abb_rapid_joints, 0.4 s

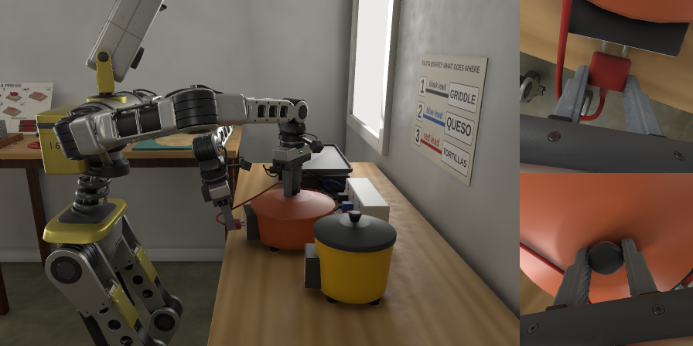R joints 105 20 -108 71 -73 82 -96, 536 -108 136, 1 0 -100, -60 -80 -1, 32. L joints 87 -12 -97 85 74 -88 106, 373 -135 58, 25 4 -97, 15 -99 0, 35. Torso joints 414. Base. Camera 457 -1166 504, 0 96 -29, 100 0 -1
T_ROB_R: MoveAbsJ [104.6,20.1,-108.1,70.6,-72.8,82.4,-96.1], vmax, fine, tool0;
T_ROB_R: g_MoveTo 31.5;
T_ROB_L: MoveAbsJ [87.2,-11.6,-96.7,84.7,74.0,-87.8,106.2], vmax, fine, tool0;
T_ROB_L: g_MoveTo 34.7;
Set_torso [414.4];
Set_base [0.0,0.0,0.0];

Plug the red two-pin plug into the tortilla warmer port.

T_ROB_R: MoveAbsJ [103.5,20.2,-108.7,71.0,-73.1,81.7,-96.0], vmax, fine, tool0;
T_ROB_R: g_MoveTo 21.4;
T_ROB_L: MoveAbsJ [87.3,-11.5,-97.5,82.3,72.2,-86.9,104.6], vmax, fine, tool0;
T_ROB_L: g_MoveTo 0.2;
